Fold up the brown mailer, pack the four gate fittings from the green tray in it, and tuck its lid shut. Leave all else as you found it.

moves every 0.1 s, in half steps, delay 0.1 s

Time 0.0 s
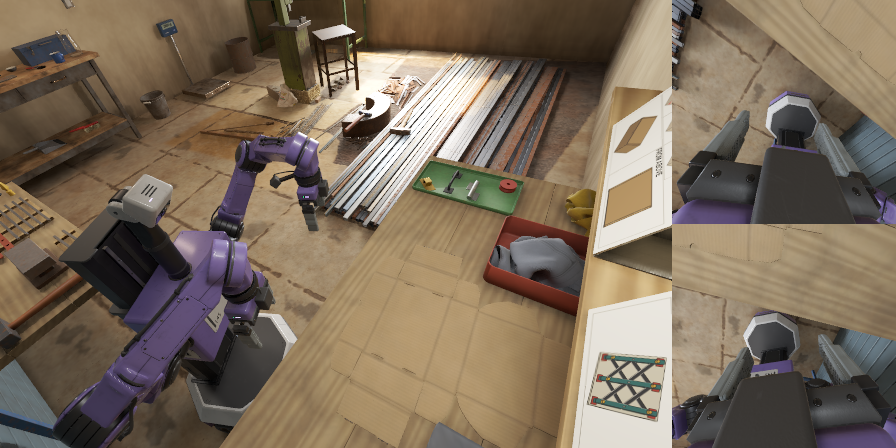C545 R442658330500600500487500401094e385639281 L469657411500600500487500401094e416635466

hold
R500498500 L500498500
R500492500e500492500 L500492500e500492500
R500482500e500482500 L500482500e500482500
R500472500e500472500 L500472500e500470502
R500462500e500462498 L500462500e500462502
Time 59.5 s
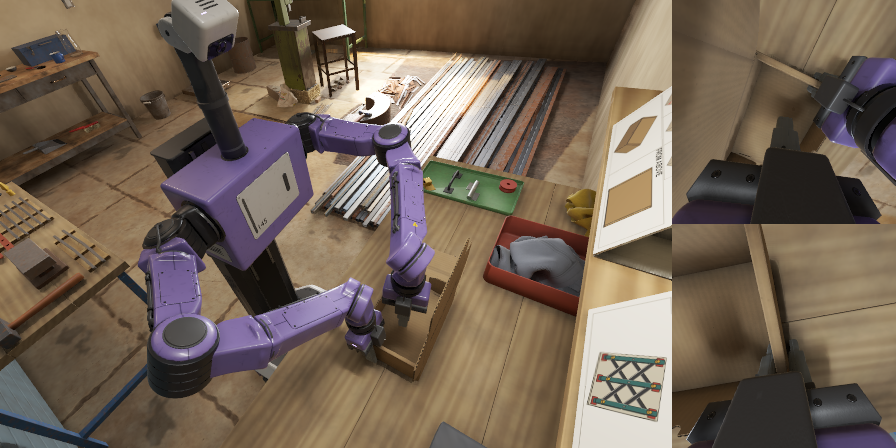C545 R502702328515598485447495416015e434608293 L522677340496599490404499528000e525613426

L566502663513406502500e540452638
L565508666513402502500e528458636
R498504501 L565510666512400500500e517466633
R498506501 L564516664510404501500e507472632
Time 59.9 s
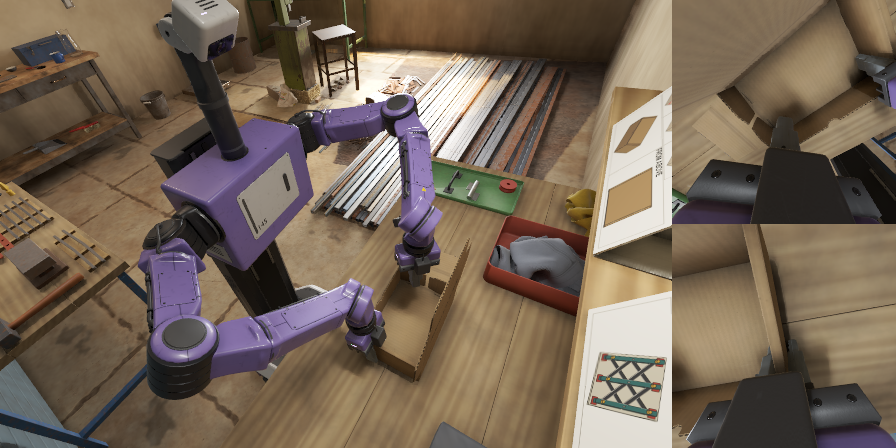C545 R502702328515598486447496416015e434608293 L533677366499600495403498476000e533605449

R499510498 L566530658508414502500e501490626
R499512498 L566548651505428501500e495506620
R499516498 L566564647505440501500e491524613
R499518498 L565574640503450501500e486532605
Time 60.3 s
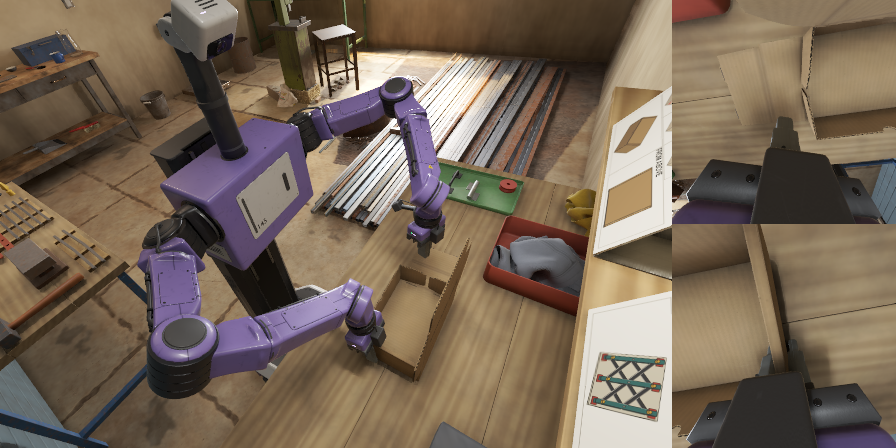C545 R502703328515598486447496416015e434608293 L544682392501600498425499434000e534602470

R499520498 L560572629503458501500e483538595
R499522498 L555566611503464501500e481532580
L542552582503474501500e485526557
L529536555502482499500
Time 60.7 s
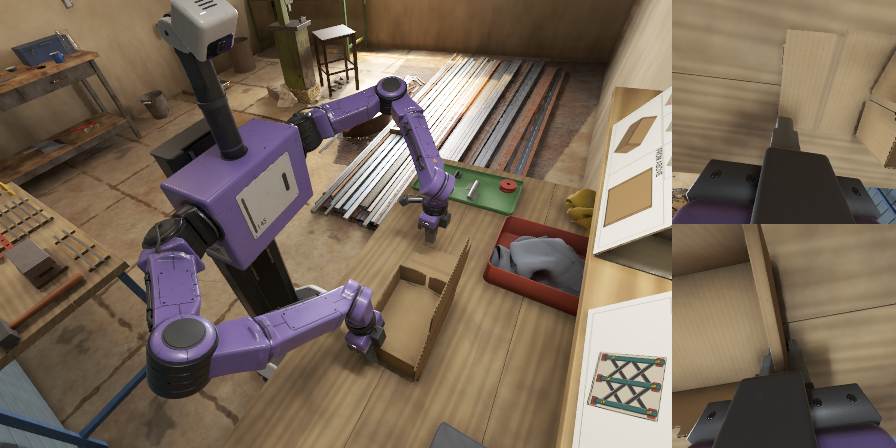C545 R502703328516598486447497415015e434609293 L553693412500600499442499418000e531608486

L518522531
L511512515500494500500
hold
L504502500
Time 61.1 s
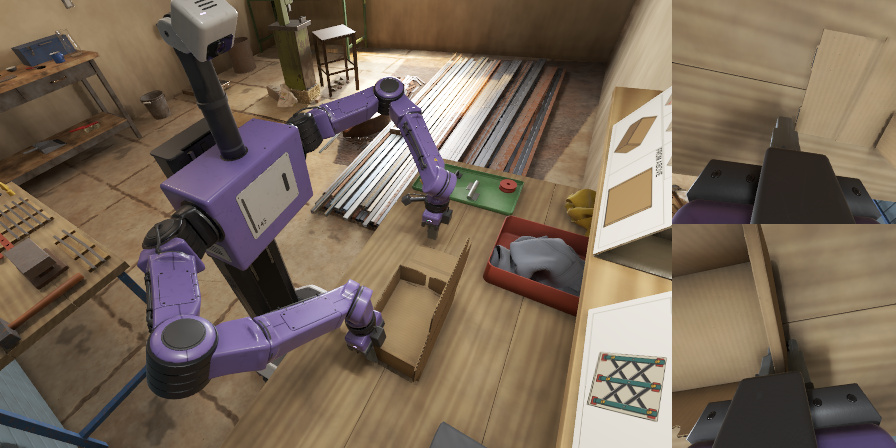C545 R502703328516598486447497415015e433609293 L556697418501600499447500415000e530610491

hold
R499522498
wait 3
L506520490503504501500
L509536483503506501500
L506542483
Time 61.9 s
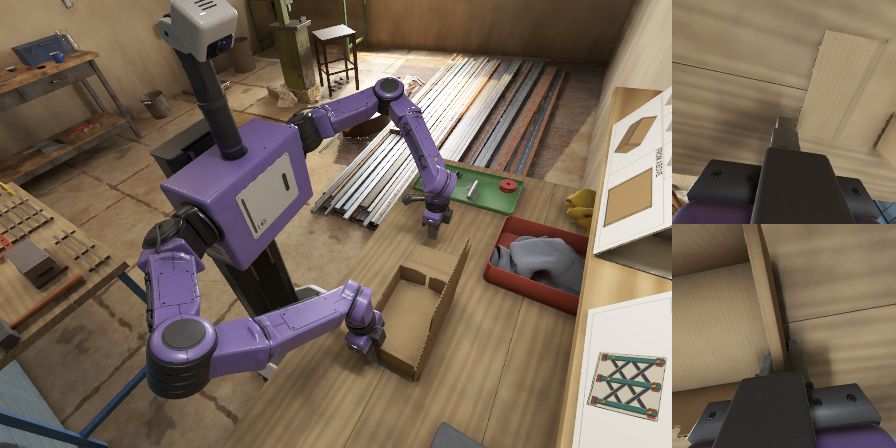C545 R502703328516598486447497415015e434609293 L556697418501600499448500415000e530610491

L504534486
L499524491500502500500
L500516493
L498512492
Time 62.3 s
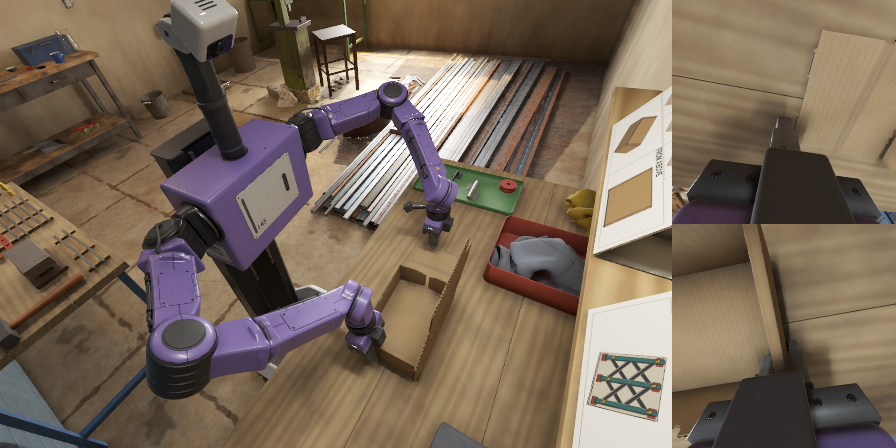C545 R502703328516598486447497415015e434609293 L557703416500600500446500416000e532612487

L498508492
L497506490
L497504490
L497500490
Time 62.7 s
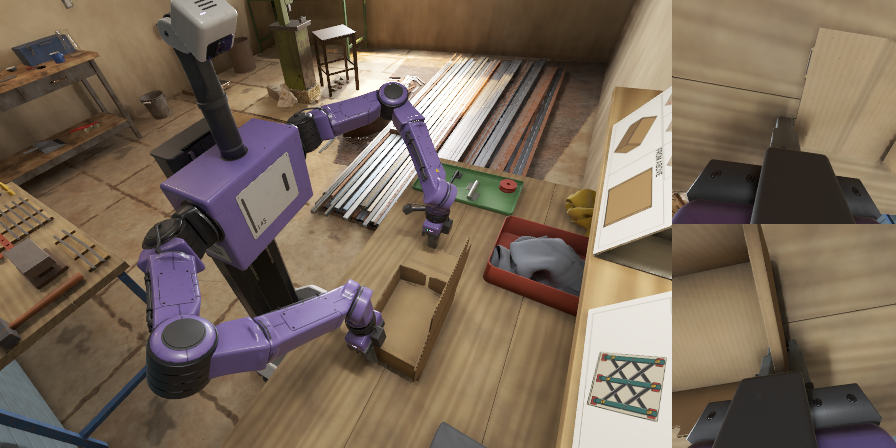C545 R502703328516598486447497415015e434609293 L556704415501600500445501416000e532612486

L498492492
L497478490499500503500
L495466487494500506500e495492515
L492458482484500512500e491502528
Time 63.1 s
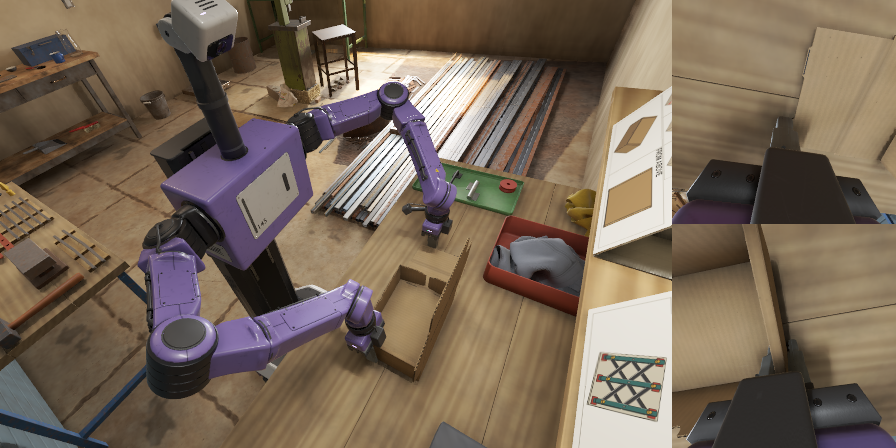C545 R502703328516598486447497415015e433609293 L556703414501600501446501416000e532611485

L488454475472500519500
L485454470461502525500
L479458464458502527500
L475466457458502527500
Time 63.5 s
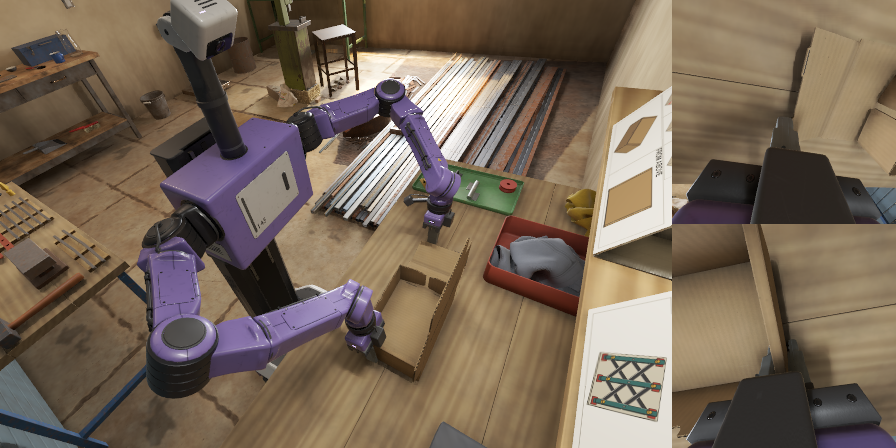C545 R502703328516598486447497415015e434609293 L554695412493599489446487417000e530611491

L469474446461500525500
L462490439472500519500
L459510433482500513500
L468542444
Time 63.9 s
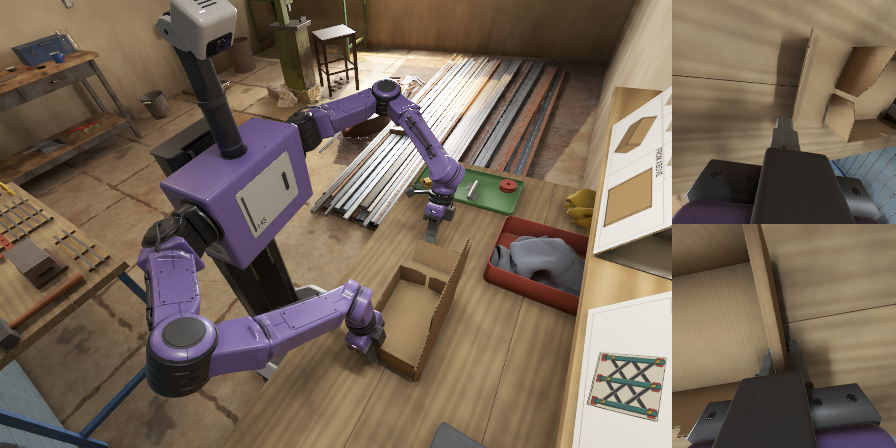C545 R502703328516598486447497415015e434609293 L550689406480593468449463422000e528613496

L482556464496500505500e514524471
L492566482e510528478
L495562491e508526486
L498534492502500499500e504512491
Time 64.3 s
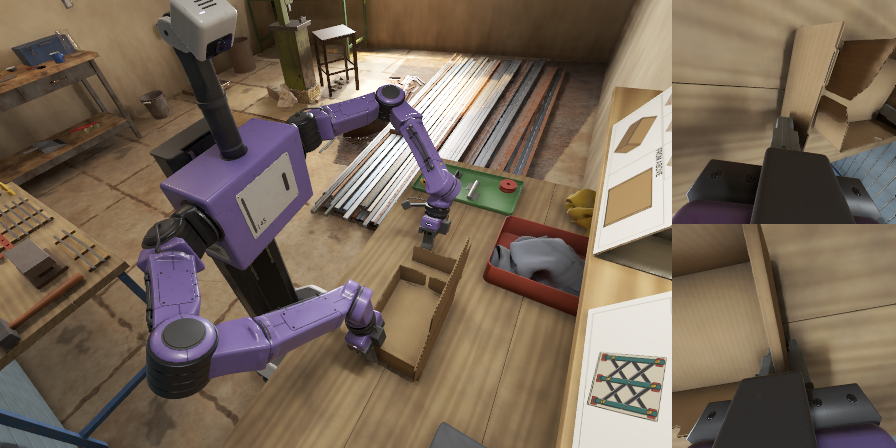C545 R502703328516598486447497415015e434609293 L546696399477591465450458424000e531616491

L497500490505500497500
L493468483512500493500
L486444476519502489500
L481432467527502482500
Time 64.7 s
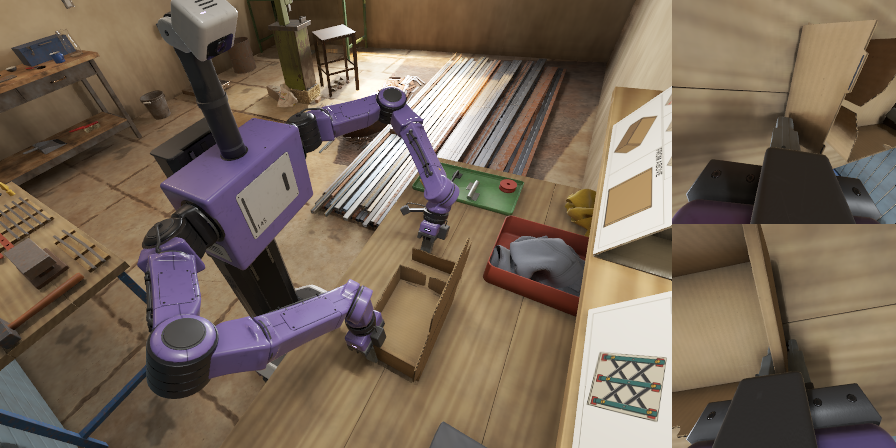C545 R502703328516598486447497415015e433609293 L545698398479592467450461423000e531616489

L477430460534500478520
L472436451537500476500e511430411
L468448445537500476533e507436397
L465464439532500479500e503448392
